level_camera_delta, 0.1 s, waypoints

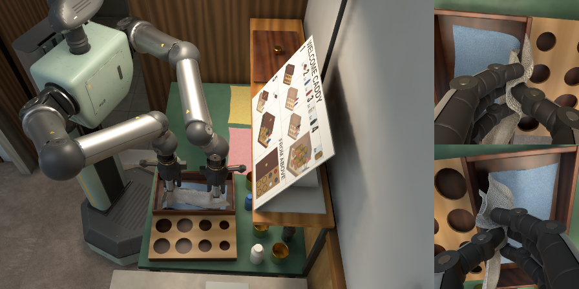R -159 1104 700, 0 100 2, 1 -2 100, 0, tips 0 -11 143, 23 -6 142, 0 7 148, -23 -2 144. L -5 1102 676, -1 100 1, 0 1 -100, 0, tips 0 14 143, 23 8 143, 0 -4 148, -23 7 143. Base. Camera 2065, 0 78 62, 100 0 0

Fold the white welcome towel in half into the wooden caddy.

R500504500499500500500t500513494i500500500m500487495r500497499 L500506506500501500500t500489495i500501500m500511494r500501500 B500500500
